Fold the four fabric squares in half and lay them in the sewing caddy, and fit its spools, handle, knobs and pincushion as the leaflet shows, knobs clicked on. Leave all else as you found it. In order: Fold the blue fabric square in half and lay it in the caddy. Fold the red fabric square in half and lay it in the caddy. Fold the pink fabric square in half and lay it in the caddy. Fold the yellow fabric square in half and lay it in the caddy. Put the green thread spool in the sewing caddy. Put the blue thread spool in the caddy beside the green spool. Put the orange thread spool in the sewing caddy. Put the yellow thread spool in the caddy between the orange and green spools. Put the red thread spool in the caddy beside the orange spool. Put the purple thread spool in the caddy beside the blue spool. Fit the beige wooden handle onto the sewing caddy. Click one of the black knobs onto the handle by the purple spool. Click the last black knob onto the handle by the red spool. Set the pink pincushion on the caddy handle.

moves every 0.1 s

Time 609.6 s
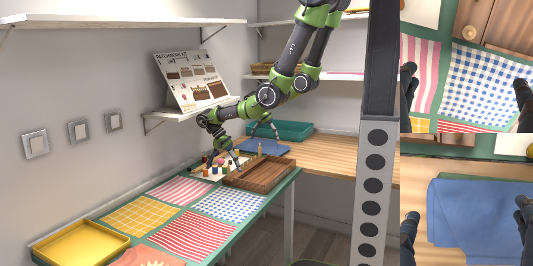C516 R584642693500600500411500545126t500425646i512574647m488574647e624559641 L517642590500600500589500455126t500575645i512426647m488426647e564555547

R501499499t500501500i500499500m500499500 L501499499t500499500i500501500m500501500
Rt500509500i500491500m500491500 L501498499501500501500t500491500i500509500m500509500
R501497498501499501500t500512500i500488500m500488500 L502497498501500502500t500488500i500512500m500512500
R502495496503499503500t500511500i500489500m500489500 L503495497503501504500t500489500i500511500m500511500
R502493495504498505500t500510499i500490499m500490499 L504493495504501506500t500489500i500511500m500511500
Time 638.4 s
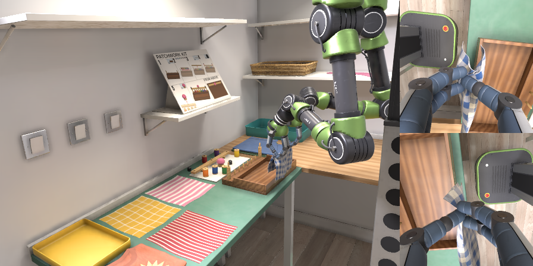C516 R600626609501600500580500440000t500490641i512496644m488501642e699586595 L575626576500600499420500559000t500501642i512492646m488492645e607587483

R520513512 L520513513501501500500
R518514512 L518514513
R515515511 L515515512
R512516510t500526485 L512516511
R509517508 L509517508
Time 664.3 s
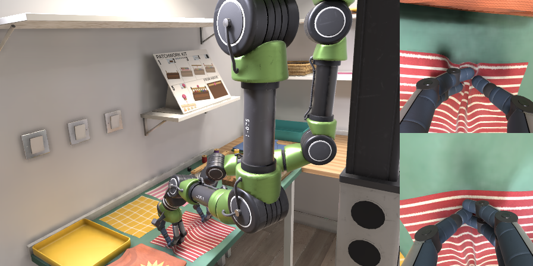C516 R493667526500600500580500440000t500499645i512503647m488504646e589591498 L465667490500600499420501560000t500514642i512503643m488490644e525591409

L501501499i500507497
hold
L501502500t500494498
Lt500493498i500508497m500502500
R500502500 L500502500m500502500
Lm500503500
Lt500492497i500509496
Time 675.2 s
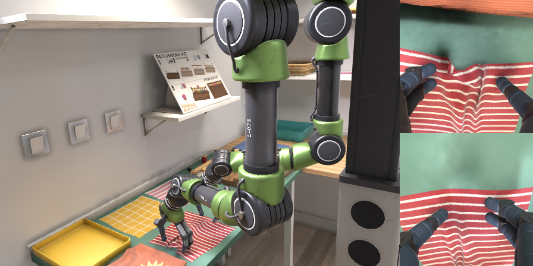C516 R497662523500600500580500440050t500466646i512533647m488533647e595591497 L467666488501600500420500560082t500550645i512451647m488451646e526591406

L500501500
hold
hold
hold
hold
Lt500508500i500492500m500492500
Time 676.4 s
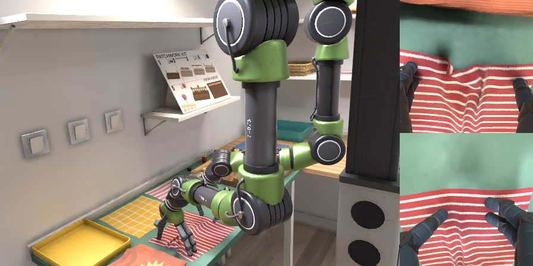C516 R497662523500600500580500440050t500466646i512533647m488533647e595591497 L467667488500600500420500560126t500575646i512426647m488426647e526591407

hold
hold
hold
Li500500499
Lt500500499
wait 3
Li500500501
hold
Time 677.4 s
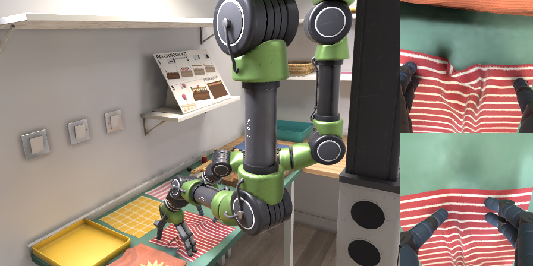C516 R497662523500600500580500440050t500466646i512533647m488533647e595591497 L467667488501600500420500560126t500575645i512426646m488426647e526591407

Lt500500501
hold
Lm500501500
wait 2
Li500500499
hold
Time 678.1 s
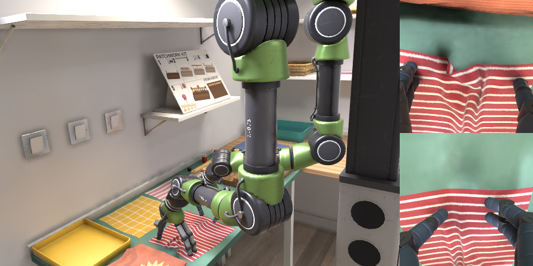C516 R497662523500600500580500440050t500466646i512533647m488533647e595591497 L467667488501600500420500560126t500575646i512426647m488426647e526591407

hold
hold
L500497500m500499500
L500494500499500500500
L499491500i500500501
L499490500500500501500
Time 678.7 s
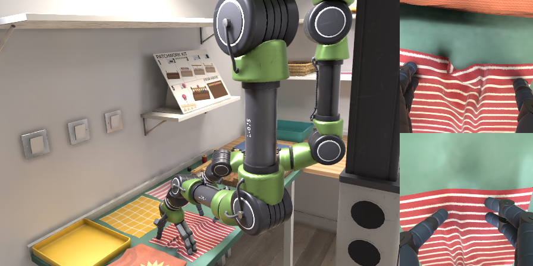C516 R497662523500600500580500440050t500466646i512533647m488533647e595591497 L467666488500600500420501560126t500575646i512426646m488425646e526591407

L500492500m500501500
hold
hold
hold
hold
Lt500491500i500508500m500508500
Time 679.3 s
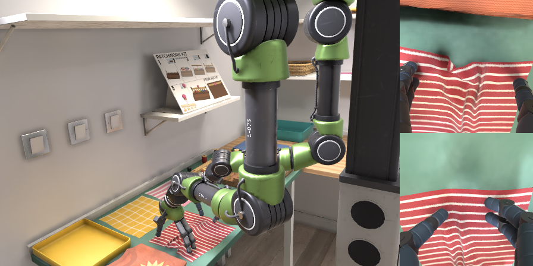C516 R497662523500600500580500440050t500466646i512533647m488533647e595591497 L467664488500600500420500560126t500575646i512426647m488427647e526591406

Lt500488500i500512500m500512500
Lm500511500
Lt500490499i500509499m500511499
Lt500489499i500510499m500511499
Lt500489500i500511500m500510500
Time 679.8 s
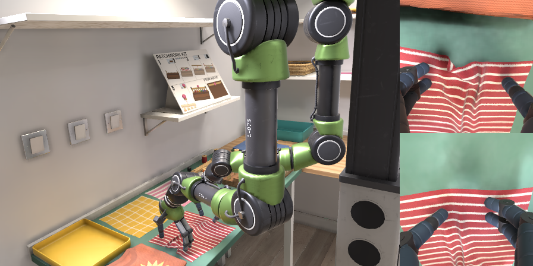C516 R497662523500600500580500440050t500466646i512533647m488533647e595591497 L467664488500600500420500560095t500557645i512444647m488446646e526591406

Lt500495501i500504501m500504501
Lt500481500i500515501m500515501
Lt500496500i500503500m500503500
Lt500484498i500512499m500513499
Lt500507499i500496499m500495499
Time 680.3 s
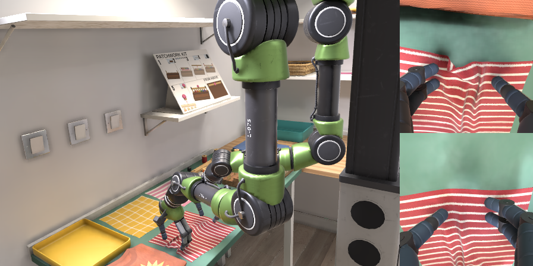C516 R497662523500600500580500440050t500466646i512533647m488533647e595591497 L467664488500600500420500560068t500542645i512456647m488457647e526591406

hold
Lt500510500m500492500
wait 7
L500499500
hold
hold
L501499499
hold
hold
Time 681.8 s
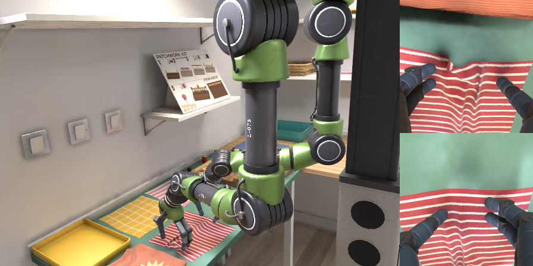C516 R497662523500600500580500440050t500466646i512533647m488533647e595591497 L467664488500600500420500560084t500551645i512450647m488450647e526591406

hold
L501500500
L501501500
L501504500
L501505500
L501507499
L501507499500500499500
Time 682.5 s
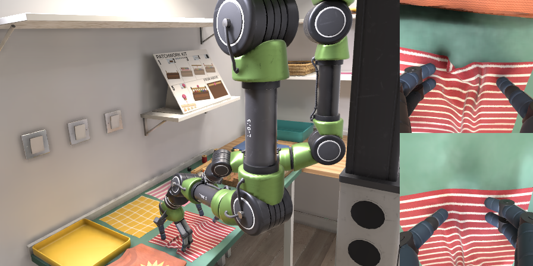C516 R497662523500600500580500440050t500466646i512533647m488533647e595591497 L467665488500600500420500560084t500551645i512450647m488450647e526591407

L501506499
L500504500
hold
hold
hold
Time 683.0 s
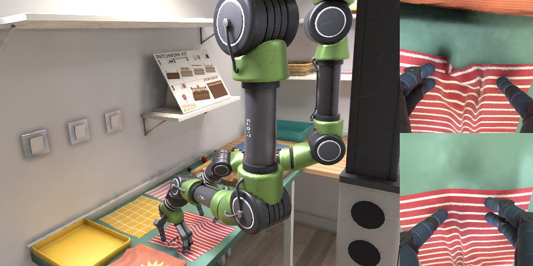C516 R497662523500600500580500440050t500466646i512533647m488533647e595591497 L467667488501600499420501560084t500551645i512450646m488449646e526591407

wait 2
Lt500509500i500492500m500492500
Lt500520500i500481500m500481500
L501502499t500527499i500474499m500474499
L502502498t500516500i500473497m500479498
Lt500509499i500479494m500492499
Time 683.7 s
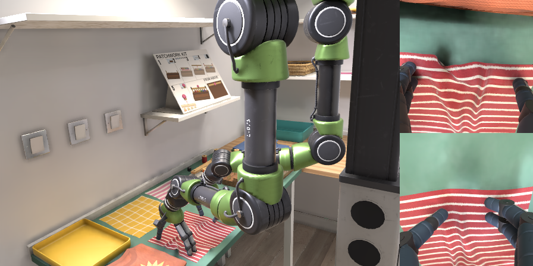C516 R497662523500600500580500440050t500466646i512533647m488533647e595591497 L467667488501600500420501560126t500575646i512421645m488423646e526591407

Lt500503499i500493498m500501501
Li500505502
L500501499i500509504
Li500508503m500503501
L501502499
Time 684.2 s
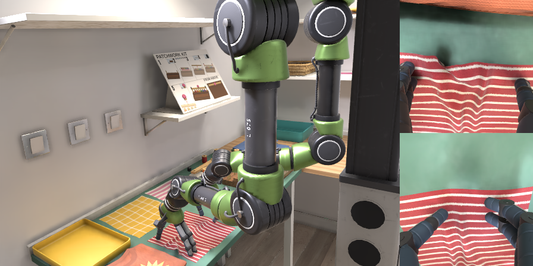C516 R497662523500600500580500440050t500466646i512533647m488533647e595591497 L467667488501600500420501560126t500577645i512423646m488424646e526591407

Lt500499500i500504501m500504501
L500501500
L500501500i500504501
Lt500498501i500504501m500504501
Lt500498501i500504501
L501502499
Lt500498501
Lt500497501m500502501
hold
Lt500497502i500503502
Lt500497502
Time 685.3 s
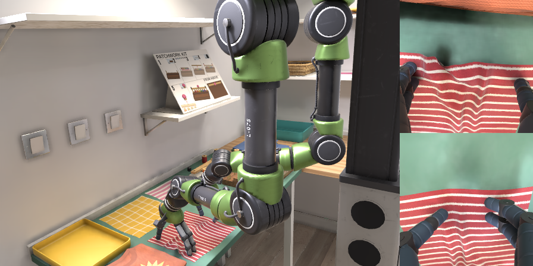C516 R497662523500600500580500440050t500466646i512533647m488533647e595591497 L467667489501600500420501560126t500576645i512426646m488426646e526591407

hold
Lt500497501
L501502499m500502501
Lt500496501
Li500504501
hold
R499499500 L502499498
R497499500 L502496499
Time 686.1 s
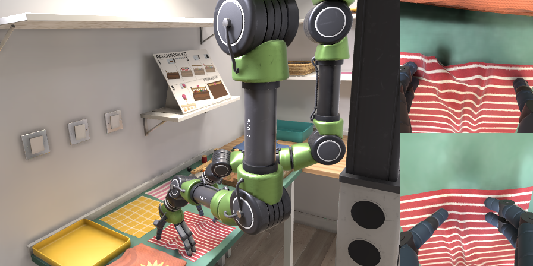C516 R497662523500600500580500440050t500466646i512533647m488533647e595591497 L467667489501600500420501560126t500575645i512426647m488426647e526591407

R495498501 L503491499
R493498501 L503487499i500501500m500499500
R494498501 L503486500t500501500i500498500
R495498501 L502488500t500502499i500497499
L502492500t500503499
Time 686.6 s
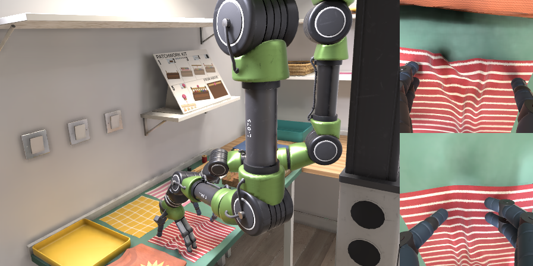C516 R495662523500600500580500440050t500466646i512533647m488533647e592591497 L468663488501600500420501560126t500573646i512427647m488426647e527591406

hold
R500500500 L501498500
hold
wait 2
Rt500505500i500495500m500495500 Lt500495500i500504500m500504500
Ri500494500m500494500 Lt500488500i500512500m500512500
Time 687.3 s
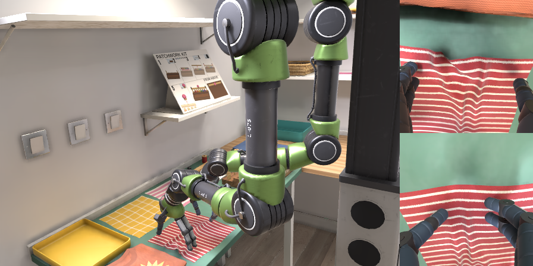C516 R494662523500600500580500440049t500466646i512532647m488533647e592591497 L468662488501600500420501560126t500575646i512427647m488427647e527591406

Rt500505500 Lt500488500i500512500
Rt500505499i500496499m500496499 Lt500489500i500511500m500510499
Rt500502500i500499500m500498500 Lt500489500i500511500m500510499
Rm500499500 Lt500489500i500511500m500511500
Lt500489500i500511500m500512500
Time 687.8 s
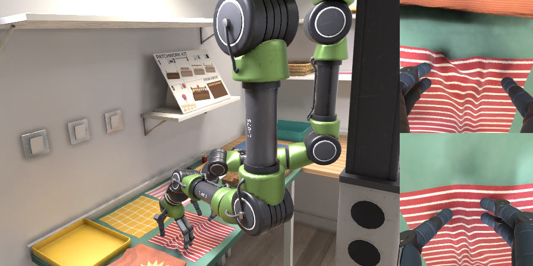C516 R494662523500600500580500440038t500472646i512527647m488527647e592591497 L468662489501600500420501560093t500556646i512446647m488445647e527591406

Lt500489500i500511500m500512500
Lt500489500i500511500m500511500
Lt500489500i500511500m500512500
Lt500489500i500512500m500512500
Lt500488500i500512500m500512500
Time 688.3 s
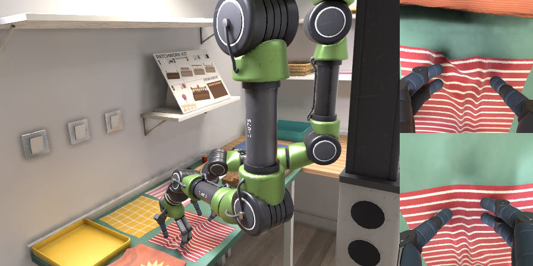C516 R494662523500600500580500440038t500472646i512527647m488527647e592591497 L468662489501600500420501560061t500540646i512462647m488462647e527591406

Lt500488500i500511500m500511500
Lt500490498i500508499m500508499
Lt500497500i500503500m500503500
Lt500490497i500508498m500508498
Lt500500501i500501500m500501500
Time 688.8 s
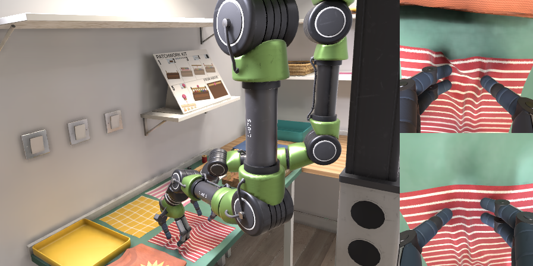C516 R494662523500600500580500440038t500472646i512527647m488527647e592591497 L468662488501600500420501560037t500527645i512473646m488473646e527591406

hold
R500499500500500499500 Lm500497501
hold
L501499499t500501500
hold
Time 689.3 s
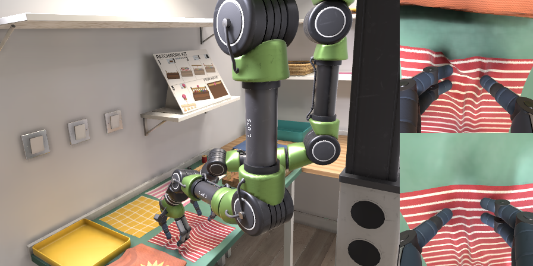C516 R494662523501600500580499440038t500472646i512527647m488527647e591591497 L468662488501600500420501560037t500528646i512473646m488473647e527591406

hold
L501499500499500500500
hold
hold
hold
hold
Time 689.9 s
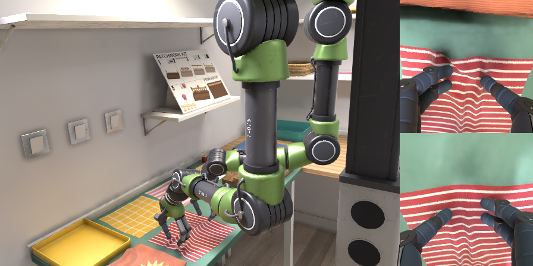C516 R494662523501600500580499440038t500472646i512527647m488527647e591591497 L468662489501600499420501560038t500528646i512473646m488473647e526591406

hold
hold
hold
hold
hold
hold
L501498499
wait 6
L501499500
hold
R501500499500501500500
hold
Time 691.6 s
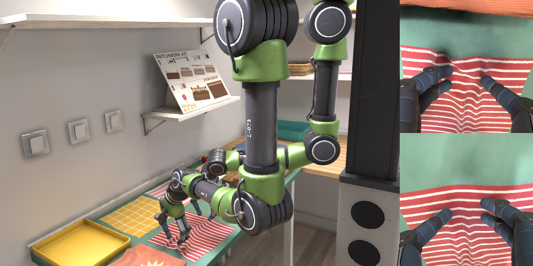C516 R494662523501600500580499440038t500472646i512527647m488527647e591591497 L468662488501600499420501560038t500528646i512473646m488473647e526591406

hold
hold
R500499500
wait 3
R501501499 L500500500
R501502499 L501501500
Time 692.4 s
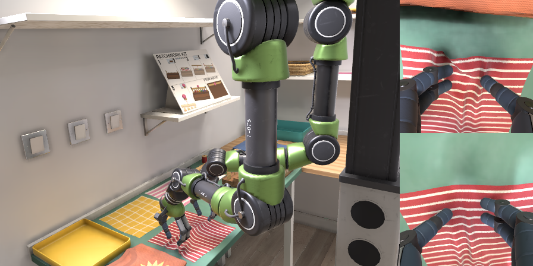C516 R494662523501600500580499439038t500472646i512527647m488527647e591591497 L468662489501600499420501560038t500528646i512473646m488473647e526591406

R501504499 L501504500
R501506500500499500500 L501506500
R501508500 L500508500
R501509500 L500510500501500500500
R501510499 L501510499
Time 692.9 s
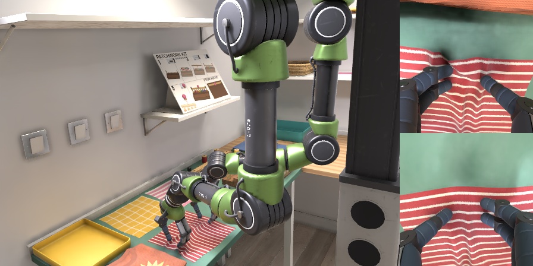C516 R494665524501600500580499440038t500472646i512527647m488527647e591591497 L468665489501600499420501560038t500528646i512473646m488473647e526591407

R501508499 L501509499
R501507499 L501507499
hold
R501503500 L500502500
Rt500499500
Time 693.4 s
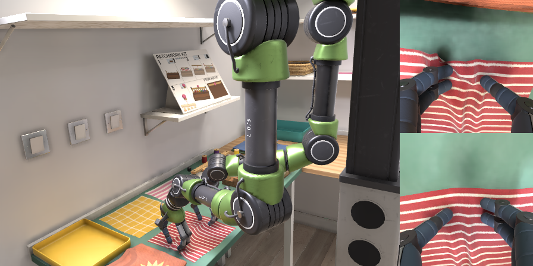C516 R494667523501600500580499440037t500472646i512527647m488527647e590591497 L468667489501600500420501560037t500528645i512473646m488473647e526591407

hold
Lt500501500
Rt500499500
hold
Ri500500499m500500499
Lt500502500
Rt500504500i500495500m500495500 Lt500496500i500504500m500505500
R501501499i500496500m500496500 L501502499
Rt500504500i500496500 Li500505500
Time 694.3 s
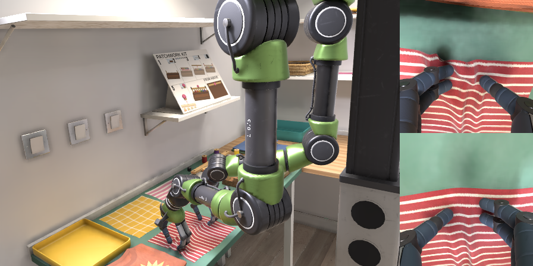C516 R494667524501600500580499440035t500473645i512526646m488525646e590591497 L468667489501600500420501560036t500527645i512474646m488473647e526591407

R502502499t500504500i500495500m500495500 Lt500496500i500505500m500505500
Rt500505500i500495500 Lt500496500i500504500m500505500
Rm500496500 Lt500495500i500504500m500506500
Rt500499500i500495500m500495500 Lt500495500i500504500
R502503499t500499500i500495500 L501502499t500495500i500504500m500501499
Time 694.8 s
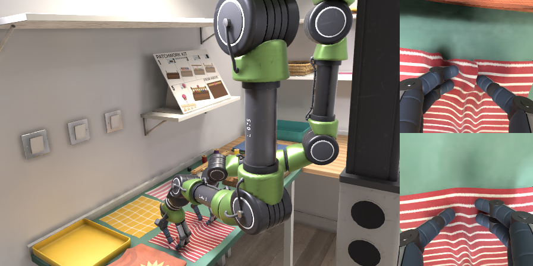C516 R494667524500600500580500440026t500476646i512519646m488519646e590591497 L468667489501600500420501560026t500522645i512481646m488476647e526591407

Ri500495500m500496500 Lt500495500i500505500
Ri500495500m500495500 Lt500495500i500505500
Ri500495500m500495500 Lt500495500i500505500
R502502500i500499500m500495500 Lt500499500i500505500
Rm500495500 L502503498i500505500
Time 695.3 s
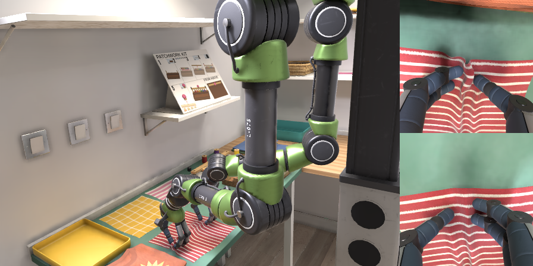C516 R494667523501600500580499440023t500474645i512517647m488512647e590591497 L468667489500600500420500560019t500518646i512488647m488477646e526591407

R501502500m500495500 Li500505500
Rm500495500 Li500505500
Rm500495500 Li500505500
Rm500495500 Li500506500
Rm500494500 Li500506500
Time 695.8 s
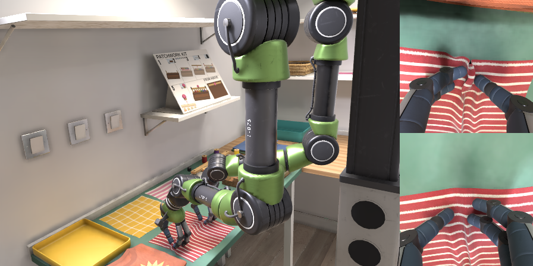C516 R494667523501600500580499440021t500474646i512517647m488508647e590591497 L468667489500600500420500560018t500519646i512492647m488477646e526591407

R501502500t500507498i500494498m500494497 Lt500485494i500511494m500510497
R500502500500500500500t500523491i500483493m500483491 Lt500472486i500521488m500521493
Rt500534482i500473487m500475484 L500501500t500464477i500528482m500529488
Rt500532481i500474486m500476484 L500500500t500471481
R501500500t500525485i500482491m500477486 L501501499t500473482m500514493
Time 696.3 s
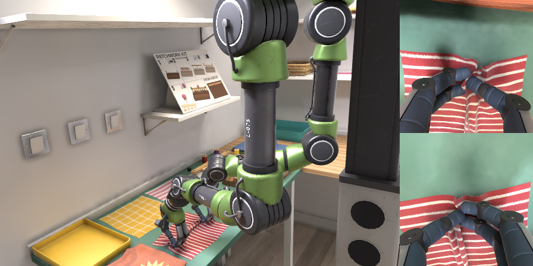C516 R494667523501600499580499440000t500489640i512501641m488498643e590591497 L468667489501600500420501560000t500508641i512497645m488495640e526591407

R502501500t500524486m500478487 Li500527484m500512494
L501502499t500473482
R502502500m500478486
Rt500525485i500484491m500478486
R502502500 L501503499
hold
R502502500
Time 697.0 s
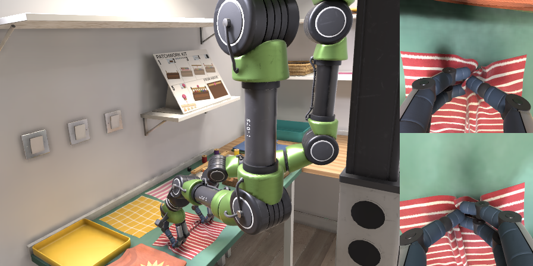C516 R494667523501600499580499440000t500489640i512500641m488497643e590591497 L468667489501600500420501560000t500508641i512497644m488495640e526591407

Rt500526485 L501502499
R502503501
Rm500478486
hold
R502502500
L501503499
hold
hold
L501502499
hold
R502503500
hold
L501503499
R502502500
hold
L501502499
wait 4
L501503499
R502503501
hold
hold
R502500500 L501500499
R502497500 L501497499
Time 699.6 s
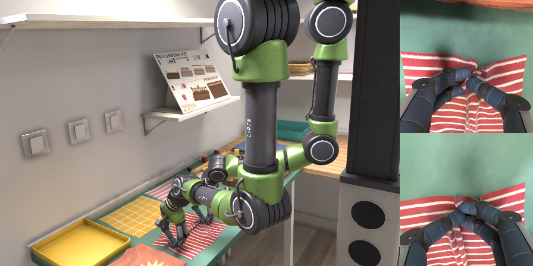C516 R494667523500600500580499440000t500489641i512500641m488497643e590591497 L468667489500600500420501560000t500508641i512497644m488495641e526591407

R502491500 L501491499
R502485500i500483491m500477485 L501485499
R502479499 L501478499
R503475499 L502475498
R503473499t500526484i500483490 L502472498
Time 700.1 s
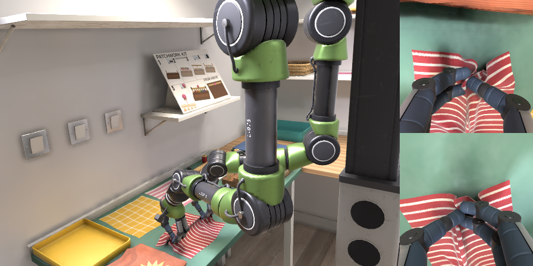C516 R494662523501600499580499440000t500489641i512500642m488497644e592591497 L468662489501600500420501560000t500508641i512497645m488495640e527591406

R502472499 L502472499
R502472499 L502472499
R503472499 L503473498
R505473497 L504473496
R506474496 L506473495
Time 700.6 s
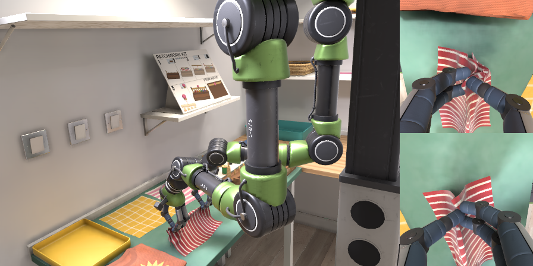C516 R495652523501600500580499440000t500489641i512500642m488497644e593591497 L469652489501600500420501560000t500508641i512497645m488496640e528591404

R508474495 L507474494
R509474494 L509474494
R510475493 L510475493
R512475492 L512475491
R513476491 L513476490
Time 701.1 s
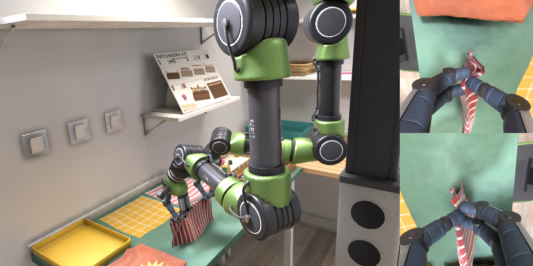C516 R498641520501600500580499440000t500489641i512500642m488497644e597591496 L472641486501600500420501560000t500508641i512497645m488496640e529590401

R515476489 L514476489
R515476488 L515476488
R516477488 L516477488
R516480489 L516479489
R514482490 L514482490
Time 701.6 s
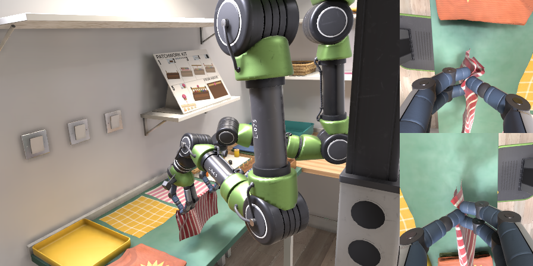C516 R503632516501600500580499440000t500489641i512500642m488497644e602590496 L478632482501600500420501560000t500508641i512497645m488496640e531590396

R512487492 L511486491
R509490494 L508490493501499500500
hold
R503497498
L501499499500500500500
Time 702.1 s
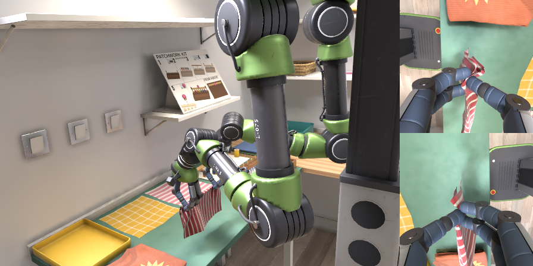C516 R507627513501600500580499440000t500489641i512500642m488497644e605590496 L481628479501600500420500559000t500508641i512497645m488496640e533589393

hold
L501499500
hold
hold
hold
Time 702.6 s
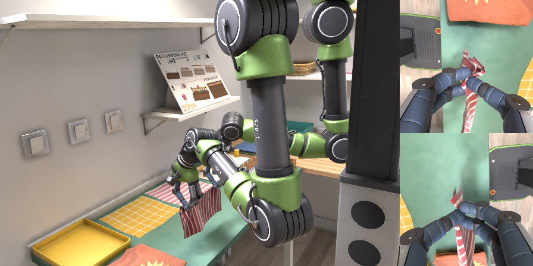C516 R507627513501600500580499440000t500489641i512500642m488497644e605590496 L481627480501600500420500560000t500508641i512497645m488496640e532589393

hold
hold
hold
hold
hold
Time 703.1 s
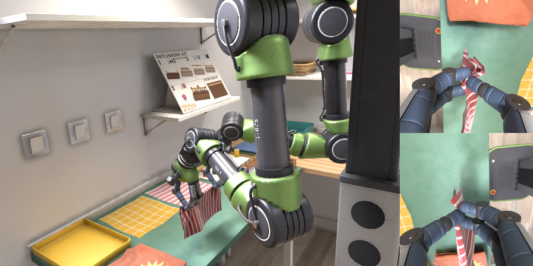C516 R507627513501600500580499440000t500489641i512500642m488497644e605590496 L481627480501600500420500559000t500508641i512497645m488496640e532589393

B500499500
B500494500
B499487500
B498479500
R503500502500500501500 B498472500
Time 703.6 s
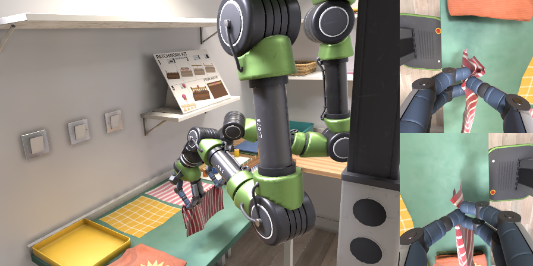C516 R510627516501600500580499440000t500489641i512500642m488497644e608590500 L484628483501600501420500559000t500508641i512497645m488496640e536589397

B497464500
B496457499
B496451499
B496446500
B496442500
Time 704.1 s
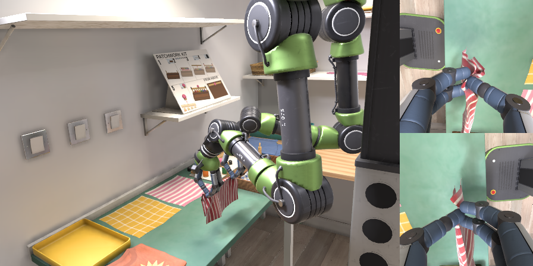C516 R526627535501600500580500440000t500489641i512500642m488497644e624590518 L501627501501600500420500560000t500508641i512497645m488496640e552589415

B495438499
B495435499
B494432500
B494431500
B494431499
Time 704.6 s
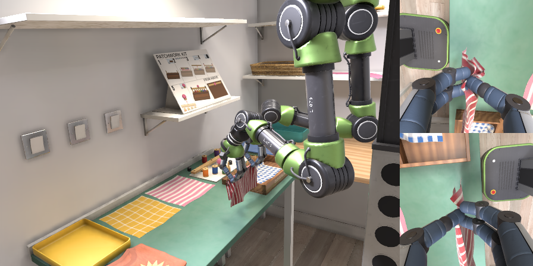C516 R548627559501600500580499440000t500489641i512500642m488497644e648590545 L522627525501600500420500560000t500508641i512497645m488496640e576589442

B495432499
B495434499
B495436500
B495440500
R501499499 B496444499
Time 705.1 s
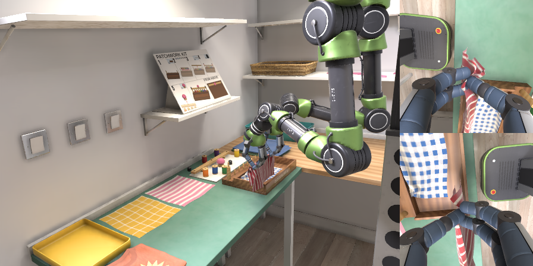C516 R572628587500600500580499440000t500489641i512500642m488497644e672590571 L547627553501600500420500560000t500508641i512497645m488496640e599589469

B496449499
B496455500
B497461500
B498468500
L499500497 B498475500
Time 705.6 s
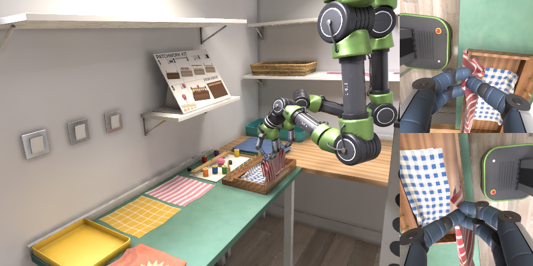C516 R591627607500600500580500440000t500489641i512500642m488497644e688590589 L565627573500600500420500560000t500508641i512497645m488496640e615589486

B498483500
B499491499
hold
hold
hold
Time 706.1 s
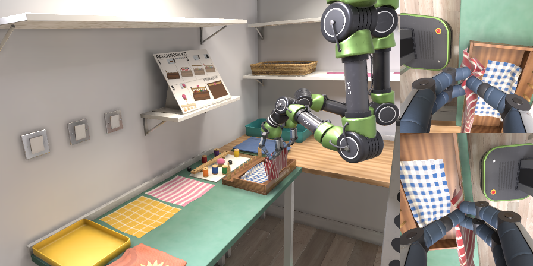C516 R594627610500600500580500440000t500489641i512500642m488497644e691590592 L568627577500600500420500560000t500508641i512497645m488496640e618589490

hold
hold
hold
R504500502 L504500502
R507502503 L507502503
